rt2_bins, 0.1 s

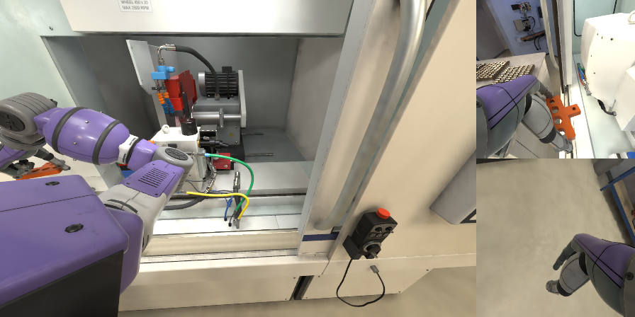R 60 -372 640, -48 4 -88, 68 -62 -40, 13, tips 14 27 125, 15 67 125, 6 43 74, -10 40 66. L 29 715 1194, 20 34 -92, 86 -50 0, 59, tips 15 3 125, 15 -97 126, 7 -45 63, -10 -43 56. Base. Head 37 31. Camera 74 54 1457, 68 52 -52, 60 -80 0

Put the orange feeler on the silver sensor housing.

0 128 128 128 128 128 128 221 128 128 128 128 128 128 128 128 128 128 128 128 145 136 130 129 128 122 139 128 128 128 128 128 128 128 128 128 128 128 128 128 128 128 128 128
